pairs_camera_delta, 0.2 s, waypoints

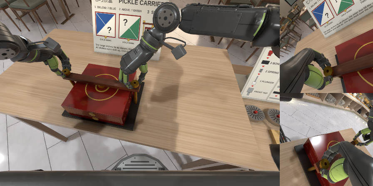R -18 -38 450, 2 57 82, -93 31 -19, 20, tips 13 30 124, 25 65 125, 6 65 124, -10 41 62, -21 39 57. L -294 -84 480, 1 58 81, 3 81 -58, 20, tips 14 -29 124, 24 -65 126, 6 -63 125, -10 -40 61, -21 -40 56. Base. Head 0 55. Camera 504, 0 -57 -82

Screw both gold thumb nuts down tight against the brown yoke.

R: position x=+1 y=+0 z=-1 rotation rx=-0.1 ry=+11.9 rz=+17.9 grip=-15 thumb thumb_x=+6 thumb_y=+28 thumb_z=-11 index index_x=-3 index_y=-16 index_z=-5 middle middle_x=+0 middle_y=-12 middle_z=-5 ring ring_x=+0 ring_y=+0 ring_z=-1 little little_x=+1 little_y=+0 little_z=-2 | L: position x=+1 y=+0 z=-1 rotation rx=+0.4 ry=+12.8 rz=+17.3 grip=-15 thumb thumb_x=+4 thumb_y=-30 thumb_z=-12 index index_x=-3 index_y=+18 index_z=-6 middle middle_x=+0 middle_y=+14 middle_z=-6 ring ring_x=+0 ring_y=+0 ring_z=-3 little little_x=+1 little_y=-1 little_z=-2 | base forward=+0 left=+0 turn_left=+0.0
